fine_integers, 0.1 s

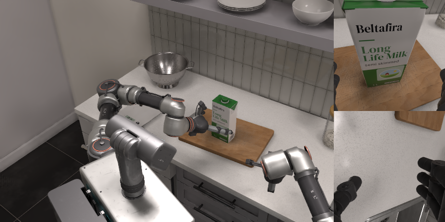R 568 -58 127, 49 37 -79, 63 47 62, 82, tips 0 -51 145, 23 48 147, 0 49 147, -23 49 147. L 574 279 141, 91 5 -40, 5 -100 0, 126, tips 0 84 140, 23 -83 141, 0 -83 142, -23 -82 142. Base. Camera -225 -668 1149, 41 68 -61, 84 -55 -5
56849,-5766,12671,12163,24368,8447,8168,0,-5084,14487,2303,4843,14656,0,4854,14656,-2303,4872,14674,57403,27877,14105,-26058,-692,-16981,12610,0,8390,13988,2303,-8269,14143,0,-8257,14186,-2303,-8217,14175,0,0,0

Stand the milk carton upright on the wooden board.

56851,-5769,12670,12164,24365,8442,8231,0,-5106,14532,2303,4839,14613,0,4852,14643,-2303,4909,14673,55613,27816,16223,-26886,-401,-15714,12610,0,8377,13997,2303,-8282,14077,0,-8249,14194,-2303,-8177,14185,-1,-7,1
